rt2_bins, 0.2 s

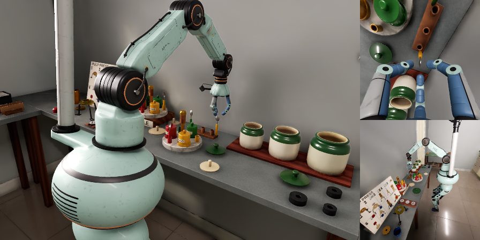R 577 -30 900, -1 0 -100, 99 -14 -1, 31, tips 0 -24 146, 20 12 146, -20 12 146. Base. Camera -534 -571 1322, 77 53 -36, 58 -82 2

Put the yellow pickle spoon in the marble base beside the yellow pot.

0 127 128 110 128 128 128 198 128 128 128 128 128 128 128 128 128 128 128 128
